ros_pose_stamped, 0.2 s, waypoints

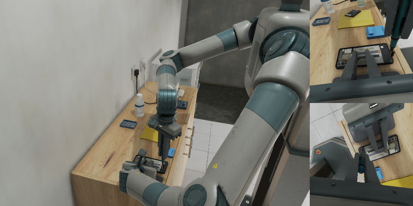R 411 173 103, 0 0 -100, 86 -52 0, 14. L 480 154 19, 0 -87 -49, -100 0 0, 22. Base. Camera 283 878 726, 21 -86 -47, -97 -25 3
right_pose: {position: {x: 0.4107, y: 0.1726, z: 0.1032}, orientation: {x: 0.871, y: 0.492, z: 0.001, w: 0.001}}
right_gripper: {position: 0.0137}
left_pose: {position: {x: 0.4799, y: 0.1542, z: 0.0188}, orientation: {x: 0.610, y: -0.612, z: 0.356, w: 0.355}}
left_gripper: {position: 0.0222}
base: {forward: 0.0000, left: 0.0000, turn_left: 0.000}

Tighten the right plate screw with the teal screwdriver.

right_pose: {position: {x: 0.4110, y: 0.1735, z: 0.1028}, orientation: {x: 0.523, y: 0.853, z: 0.003, w: 0.000}}
right_gripper: {position: 0.0003}
left_pose: {position: {x: 0.4790, y: 0.1548, z: 0.0159}, orientation: {x: 0.612, y: -0.612, z: 0.355, w: 0.354}}
base: {forward: 0.0002, left: 0.0001, turn_left: 0.000}
